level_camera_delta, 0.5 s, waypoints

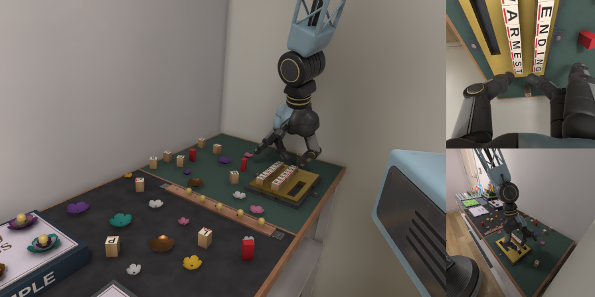R 226 328 776, 14 95 26, -76 -6 65, 24, tips 0 -24 175, 30 106 172, 0 23 177, -30 102 172. Base. Camera 394, 2 37 93, 100 -6 0

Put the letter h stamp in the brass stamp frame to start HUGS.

R404464565494432501503t500500500i500518486m500500500r500520486 B500500500
